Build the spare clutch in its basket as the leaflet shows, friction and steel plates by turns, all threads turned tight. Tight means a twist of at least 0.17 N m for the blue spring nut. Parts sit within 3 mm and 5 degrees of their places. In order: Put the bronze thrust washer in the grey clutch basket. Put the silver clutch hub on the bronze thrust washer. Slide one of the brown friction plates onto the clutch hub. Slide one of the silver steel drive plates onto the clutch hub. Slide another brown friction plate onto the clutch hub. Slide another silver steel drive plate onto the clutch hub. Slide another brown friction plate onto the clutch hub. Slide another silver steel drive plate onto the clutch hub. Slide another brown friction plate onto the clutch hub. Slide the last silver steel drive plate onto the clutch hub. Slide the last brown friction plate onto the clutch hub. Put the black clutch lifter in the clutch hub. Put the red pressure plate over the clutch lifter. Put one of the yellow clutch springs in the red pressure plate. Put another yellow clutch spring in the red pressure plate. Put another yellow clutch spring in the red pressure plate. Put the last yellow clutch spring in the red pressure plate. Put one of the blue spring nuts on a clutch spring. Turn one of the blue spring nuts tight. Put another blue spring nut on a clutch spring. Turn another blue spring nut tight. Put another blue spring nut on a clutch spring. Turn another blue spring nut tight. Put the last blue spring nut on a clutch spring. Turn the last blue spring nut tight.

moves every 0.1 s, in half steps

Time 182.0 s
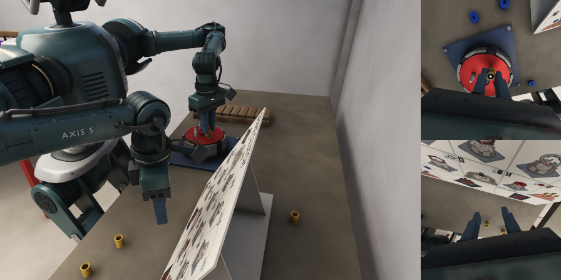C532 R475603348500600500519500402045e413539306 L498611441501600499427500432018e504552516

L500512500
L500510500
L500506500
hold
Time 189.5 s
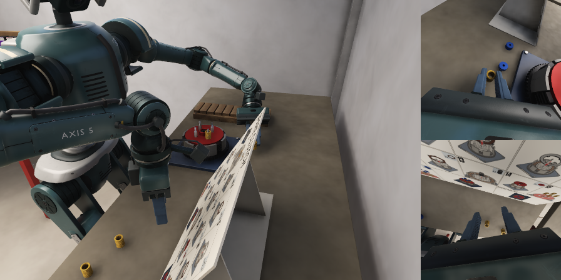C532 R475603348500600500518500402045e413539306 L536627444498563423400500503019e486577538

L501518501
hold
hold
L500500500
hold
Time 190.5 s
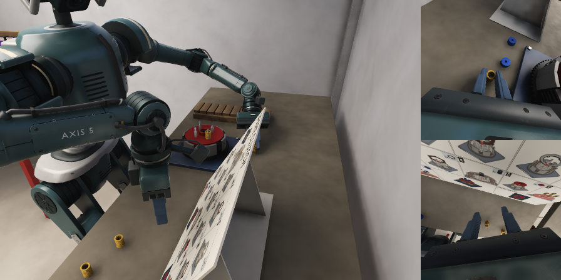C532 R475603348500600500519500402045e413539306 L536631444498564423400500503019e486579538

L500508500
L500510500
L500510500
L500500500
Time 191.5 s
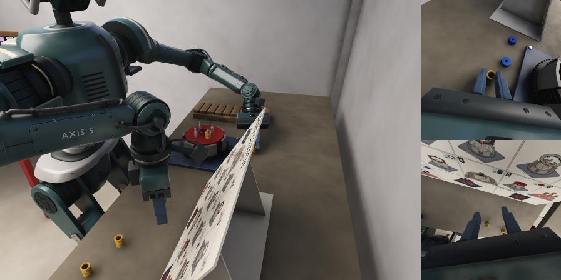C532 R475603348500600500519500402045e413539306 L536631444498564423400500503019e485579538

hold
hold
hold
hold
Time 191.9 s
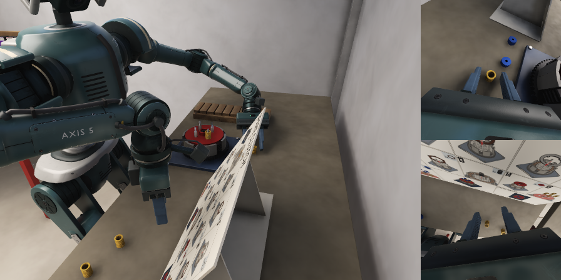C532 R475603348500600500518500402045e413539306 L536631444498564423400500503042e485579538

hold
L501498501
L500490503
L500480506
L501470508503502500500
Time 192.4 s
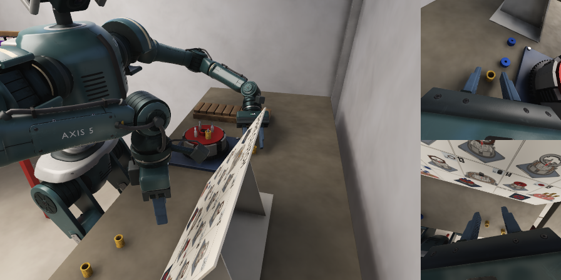C532 R475603348500600500518500402045e413539306 L536629444498564423400500503042e485578538

L499466510511502499500
L499470507524500500500
L499482504538500499500
L500492497549500498500
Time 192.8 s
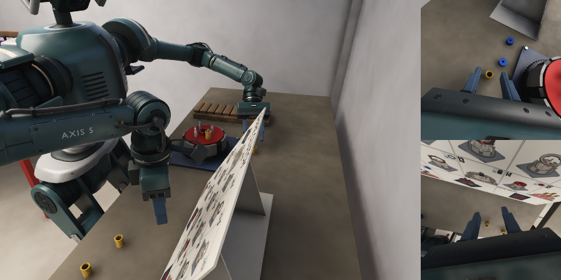C532 R475603348500600500518500402045e413539306 L536623446498576435400500504042e488573538

L501500496559500496500
L501502496565500496500
L500500497564500498500e552466423
L501498499557500499500
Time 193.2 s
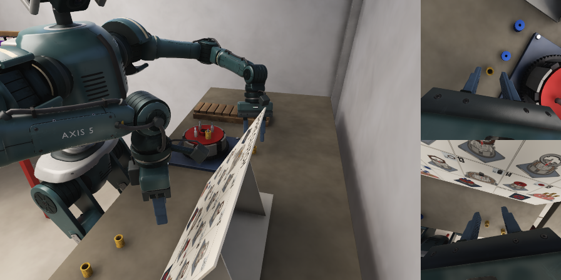C532 R475603348500600500518500402045e413539306 L536623445499597474400500504042e499566524

L500498500547500499500
L500498500531500498500
L500500500518500497500
hold
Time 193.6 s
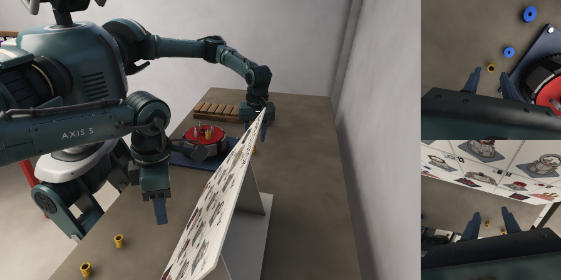C532 R475603348500600500519500402045e413539306 L536623445500600500400500504042e504563513

hold
hold
L500508500
L500518500499500501500
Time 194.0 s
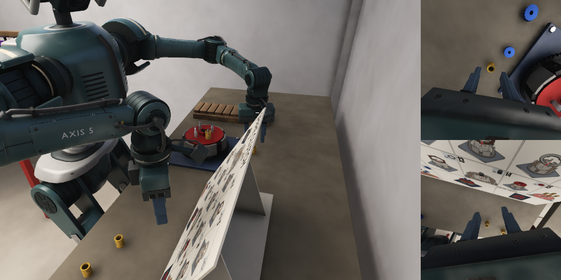C532 R475603348500600500519500402045e413539306 L536624445500600500400500504042e504563513

L500528500
L500532500
L499528499
L499520499
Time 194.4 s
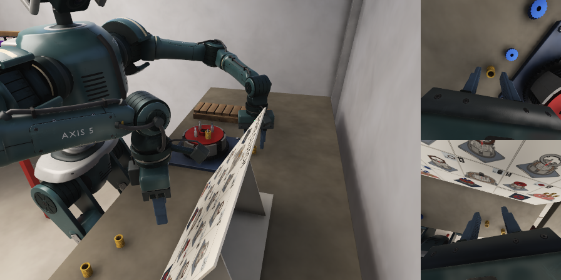C532 R475603348500600500518500402045e413539306 L536630445500600500400500504042e504566512

L500510500
hold
hold
L500500500500500500460
L500500500500500500460
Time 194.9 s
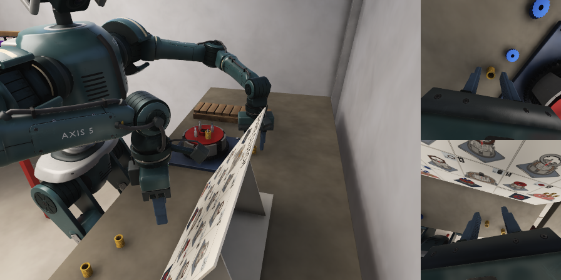C532 R475603348500600500518500402045e413539306 L536631445500600500400500504037e504567512

L500500500500500500460
hold
hold
hold
L500498500
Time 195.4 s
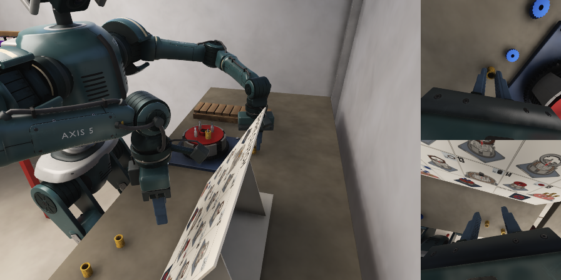C532 R475603348500600500518500402045e413539306 L536631445500600500400500504019e504567512

L500490500
L499480501
L490464502
L476450503
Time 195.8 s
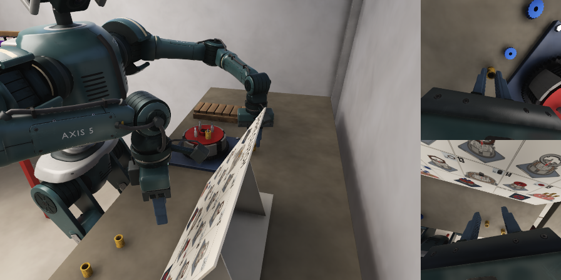C532 R475603348500600500519500402045e413539306 L535626445500600500400500504019e504565513

L454442510e496470526
L436438515
L422438516
L415438518
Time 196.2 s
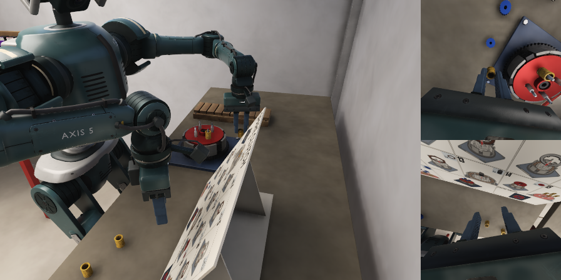C532 R475603348500600500519500402045e413539306 L522613448500600500400500504019e502559520

L413440517
L416444516
L431458514501500501500
L450476512
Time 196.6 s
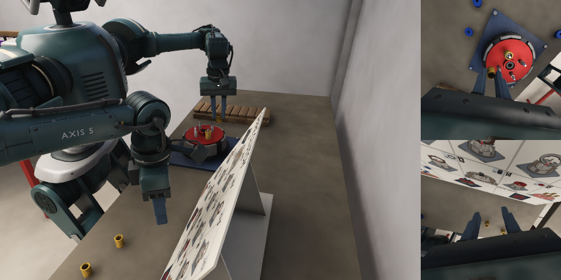C532 R475603348500600500518500402045e413539306 L505602451501600500400501504019e500555525

L471494506
L487504502
hold
hold
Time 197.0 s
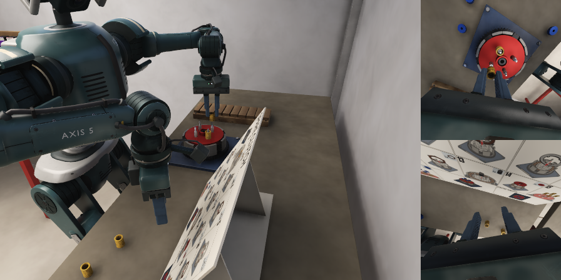C532 R475603348500600500519500402045e413539306 L501601452500600500400500504019e500555526

L500500500
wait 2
L497504500
L497508500
L499510501
L500510500
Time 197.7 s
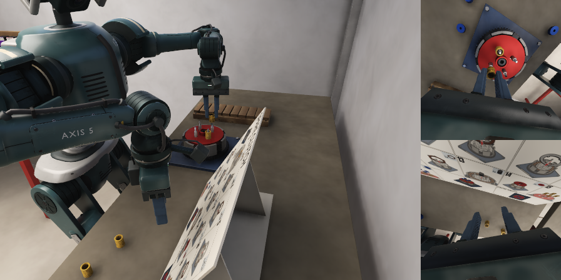C532 R475603348500600500519500402045e413539306 L501603452500600500400500504019e499556526

L500510500
L500510500
L500512500
L500512500
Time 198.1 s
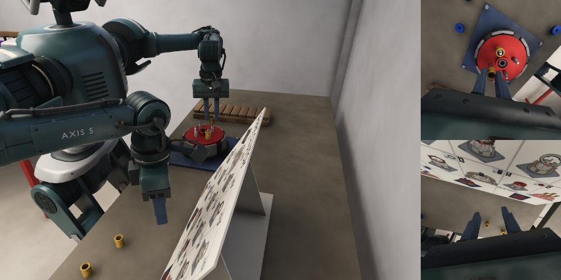C532 R475603348500600500518500402045e413539306 L501605452500600500400500504019e499557526

L500510500e500496497
L500510500
L500510500
L500512500
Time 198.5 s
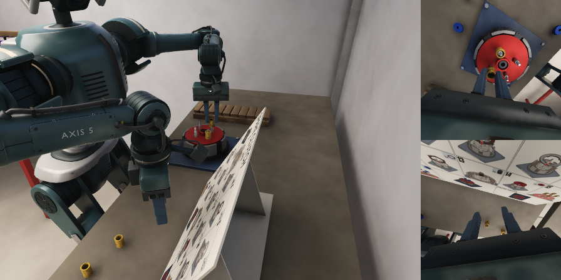C532 R475603348500600500518500402045e413538306 L501607452500600500400500504019e499557526

L500510500
L500510500
L500510500
L500512500
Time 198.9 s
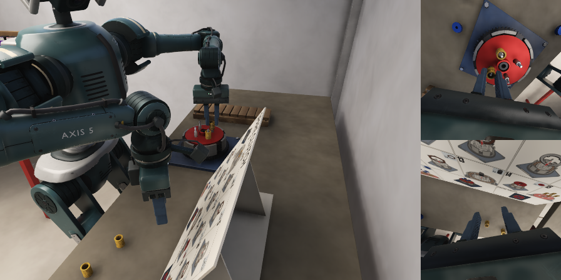C532 R475603348500600500519500402045e413538306 L501610452500600500400500504019e499558526

L500512500
L500510500
L500510500
L500508500
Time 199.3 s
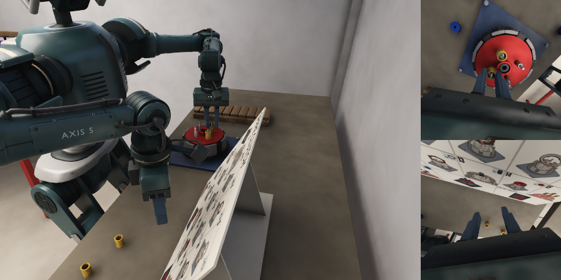C532 R475603348500600500519500402045e413538306 L501612452500600500400500504019e499559527

L500504500
hold
L500502500
hold
R500500500500500500497 L500502500500500500511
hold
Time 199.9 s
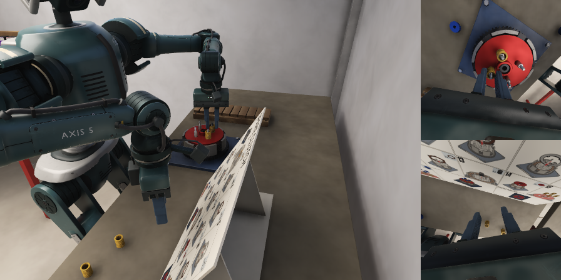C532 R475603348500600500519500402042e413538306 L501613452500600500400500504022e499559527

hold
hold
R499500499 L500498500
R497504492 L500492500
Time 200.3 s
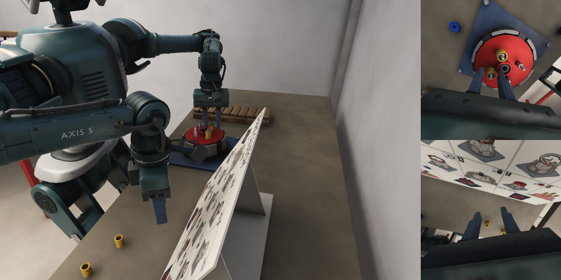C532 R474603348500600500519500402042e413538306 L501613452500600500400500504030e499559527

R493506483 L499484501
R488510474 L499474507500498500500
R485512468 L500468516500494500500
R486512471 L498472533500490500500
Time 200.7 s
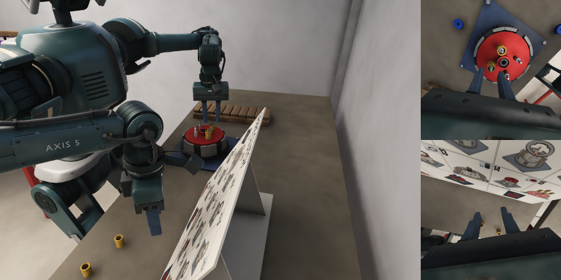C532 R472605342500600500518500402042e409541305 L501607454500600500400500501030e498557528

R489508479500498500500 L497482548500484500500
R495504490 L497494561500480500500
L498504562500480500500
R500500500 L499508547501484501500
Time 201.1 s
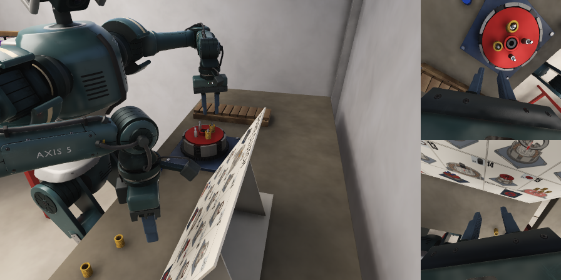C532 R471606340500600500519500402042e406542304 L500606467500600500401500487030e490556540

L499506528501490501500
L499502513
L500500506
hold
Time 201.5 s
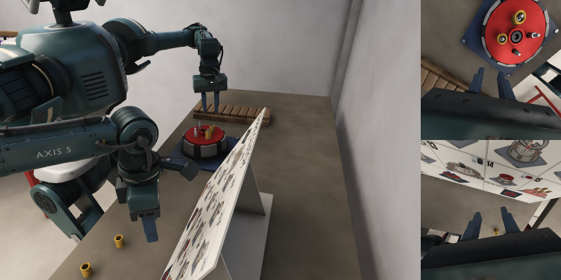C532 R471606340500600500519500402042e406542304 L500606470500600500401500484030e487556543

hold
B499500500
B492503501
B478507501
B463512502
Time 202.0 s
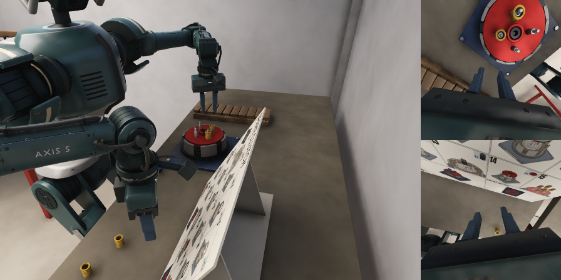C532 R468607342500600500520500402042e403542306 L497607472499600501401499484030e484556545

L495498503 B453516503
B449517504
B452516503
B462512502
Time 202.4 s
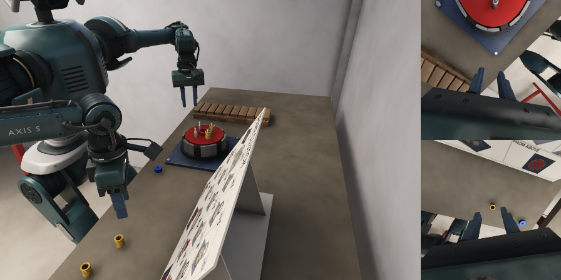C532 R451606356500600500521500402042e386542319 L478606486500600500401500483030e465556559

B476508501
B490503501
hold
hold
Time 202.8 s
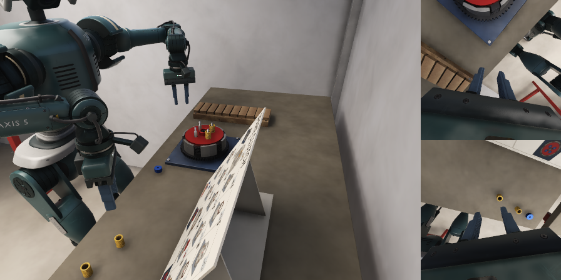C532 R445606360501600500521500402042e381542323 L472607490500600500401500483030e459556563

hold
hold
hold
hold
R497506492
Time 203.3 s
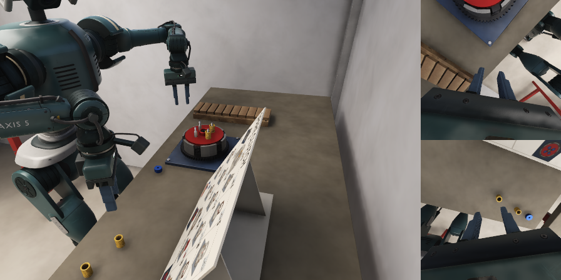C532 R446606360500600500521500402042e381542323 L473607490500600500401500483030e459556563

R490512481
R482524466
R476532452
R471540439
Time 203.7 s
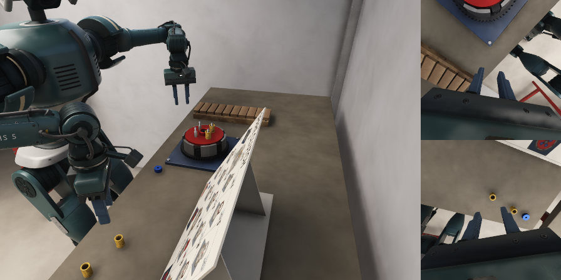C532 R442611353500600500521500402042e375545322 L473607490500600500401500483030e459556563

R466546433
R466544435
R471536445
R481526461
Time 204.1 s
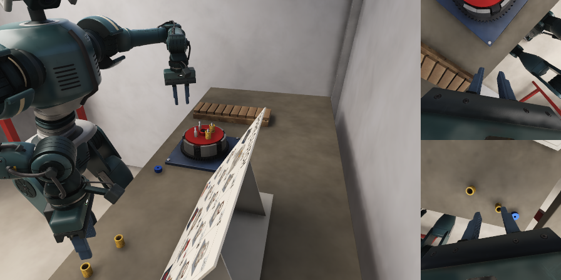C532 R436620340501600500521500402042e364550322 L473606490500600500401500483030e459556563

R487516475
R494508489
hold
hold
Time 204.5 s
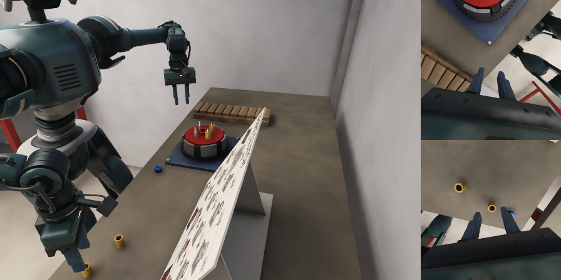C532 R434622336500600500521500402042e362550322 L473607490500600500401500483030e459556563

hold
hold
hold
R503498500
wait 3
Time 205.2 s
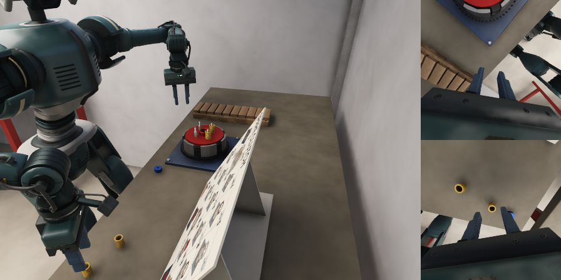C532 R434622336500600500521500402042e362550322 L473607490500600500401500483030e459556563

R501510499
R500520497
R500530497500502503500
R500534497
